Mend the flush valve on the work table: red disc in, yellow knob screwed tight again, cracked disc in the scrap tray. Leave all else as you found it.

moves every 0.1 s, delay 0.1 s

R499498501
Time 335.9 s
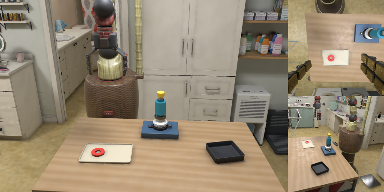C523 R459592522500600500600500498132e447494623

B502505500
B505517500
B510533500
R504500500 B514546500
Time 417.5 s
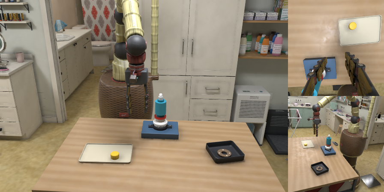C523 R489629509500600501401500510054e476507599

R464529465498505500500
R465532467499506500500
R468535469499507501500
R473539474499508501500
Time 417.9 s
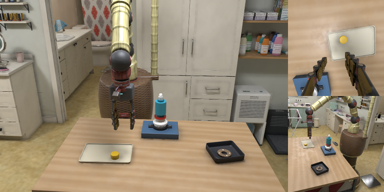C523 R474643493501600501402501519054e469521581

R480539480499508501500
R488534490499506500500
R495524497498503500500
R499512501
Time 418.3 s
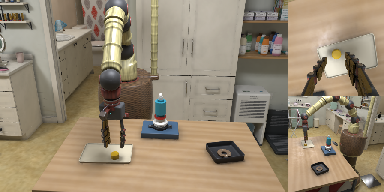C523 R467658486501600501404500528054e466530573

R500503501499501501500
hold
R499499501
hold
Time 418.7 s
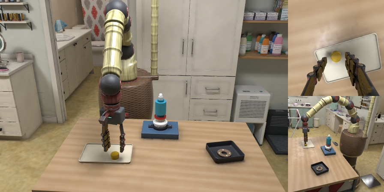C523 R467660486500600500404500529054e467531573

R499501501
R499505502
R499511502
R499514501
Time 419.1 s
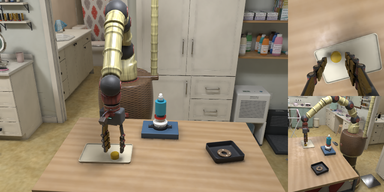C523 R467661486500600500404500529054e467532573

R499514501
R499511501
R499507502
hold
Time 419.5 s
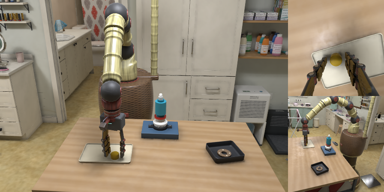C523 R467668486500600500404500529054e467535570

R499499501
hold
R499498501500500500470
hold
hold
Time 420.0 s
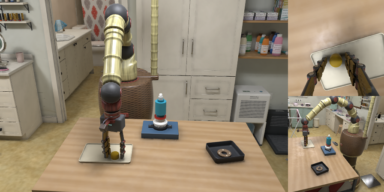C523 R466668486500600500404500529054e467535570

hold
hold
hold
hold
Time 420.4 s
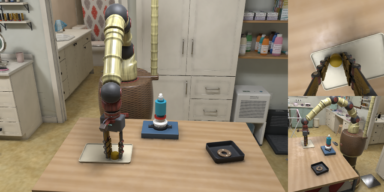C523 R467668486500600500404500529035e467535570

hold
hold
hold
hold
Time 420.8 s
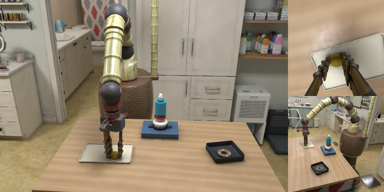C523 R466668486500600500404500529034e467535570

hold
R500488501
R500476502500499499500
R504462505499495499500
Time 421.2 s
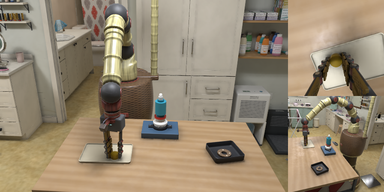C523 R467666486500600500404500529034e467533572

R508457512500491500500
R516454519500490500500
R522456524501491500500
R527460528501492500500
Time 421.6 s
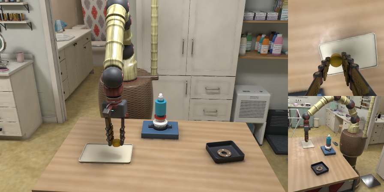C523 R471649491500600499402500518034e469521582

R528462530501492500500
R530465532501493500500
R530466534501494500500
R531469535501494499500
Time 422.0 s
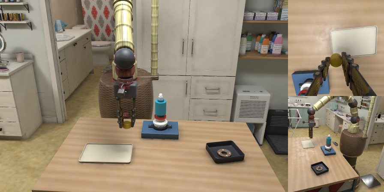C523 R483635503499600499400500508034e474510595

R532470535501494499500
R533471536501495499500
R533471536501496500500
R534472536501496500500
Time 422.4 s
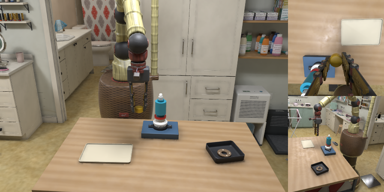C523 R496623517500600499400500500034e478501609

R534474536501495500500
R534476536501494499500
R532478536501494499500
R528484531501494499500
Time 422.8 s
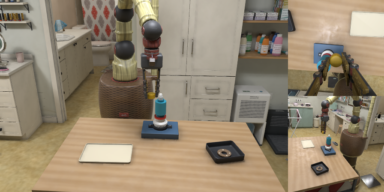C523 R508615529499600499400499494034e480497618

R522492524501494500500
R513501515501494499500
R506506507500495499500
R500505503
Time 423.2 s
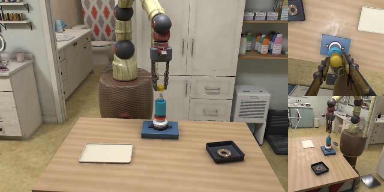C523 R518612539500600500401500485034e481495625

hold
R499498502500500500500
hold
hold
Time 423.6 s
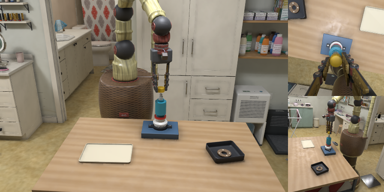C523 R518613539500600500401500483034e481495625

hold
R499503500
R499507501
R499508501
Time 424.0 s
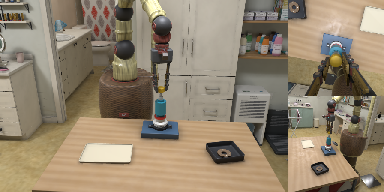C523 R518613539500600500401500483034e481495625

R499505501
R499504501
R498504501
hold
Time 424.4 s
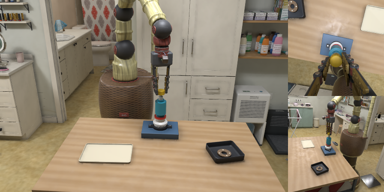C523 R518617539499600500401500483034e482496623

R499500501
hold
hold
R499500501500523500500
R499500501500546500500
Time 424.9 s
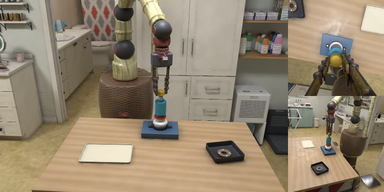C523 R518617539500600500401500483034e482496623

R499500501500559500500
R499500501500560500500
R499500501500561500500
R499500501500561500500
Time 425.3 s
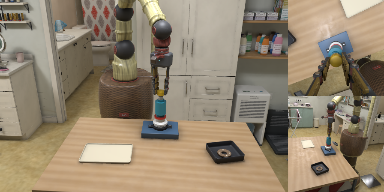C523 R518617539500600500419500559034e482496623

R499500501500561500500
R499500501500561500500
R499500501500561500500
R499500501500560500500
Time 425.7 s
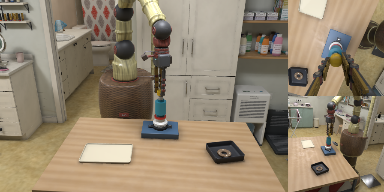C523 R518617539500600500490500599034e482496623

R499500501500560500500
R499500501500561500500
R499500501500561500500
R499500501500561500500
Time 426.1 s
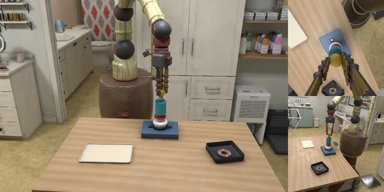C523 R518617539500600500558500581034e482496623

R499500501500560500500
R499500501501560500500
R499500501501561500500
R499500501501561500500
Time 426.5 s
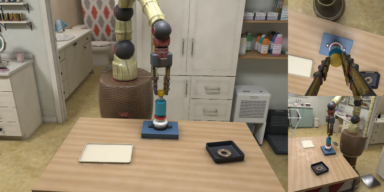C523 R518617539500600500600500502034e482496623

R499500501500561500500
R499500501500560500500
R499500501501560500500
R499500501501561500500
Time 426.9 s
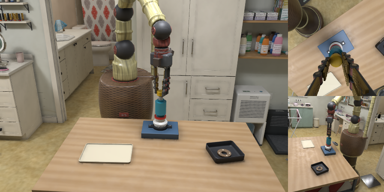C523 R518618539500600500576499435034e482496623

R499500501501561500500
R499500501501561500500
R499500501501560500500
R499500501501560500500
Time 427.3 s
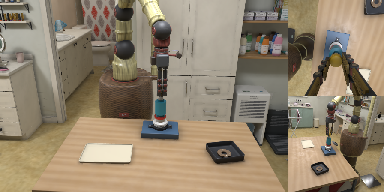C523 R518618539500600499493499400034e482496623

R499500501501561500500
R499500501501557500500
R499500501501538500500
hold
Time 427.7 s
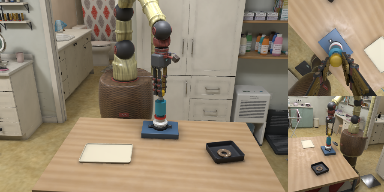C523 R518618539500600499430499429034e482496623

hold
hold
R499498501500500500500
hold
hold
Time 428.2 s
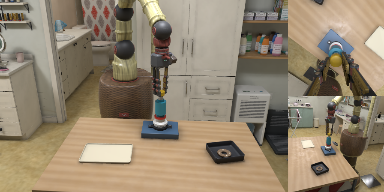C523 R518618539500600499421499439034e482496623

hold
R499498501500500500511
hold
hold
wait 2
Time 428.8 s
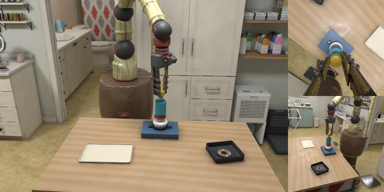C523 R518618539500600499421499439042e482496623

hold
R499499502500492500500
R499500501500473499500
R499500501500454499500
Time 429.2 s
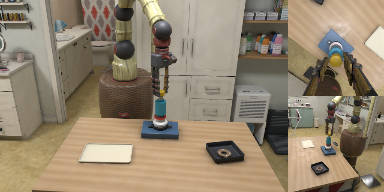C523 R518618539500600500425499433045e482496623

R498499501500445500500
R498498501500444500500
R499498501500444500500
R499498501500443500500
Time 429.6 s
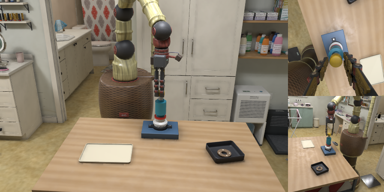C523 R518618539500600500490500401045e482496623

R499498502500443500500
R499498502500444500500
R499498501500444500500
R499499501500444500500
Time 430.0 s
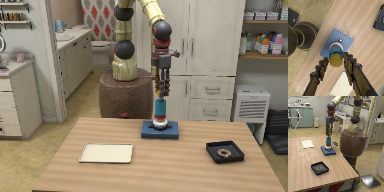C523 R518618539500600500563500422045e482496623

R499499501500443499500
R499498501500443499500
R498498501500444500500
R498498501500444500500
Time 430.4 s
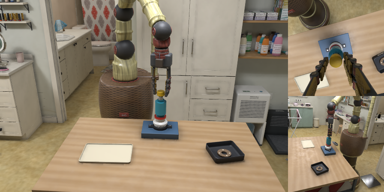C523 R518618539500600500599500490045e482496623

R499499501500444500500
R499498501500443500500
R499498501500443500500
R499498502500444499500
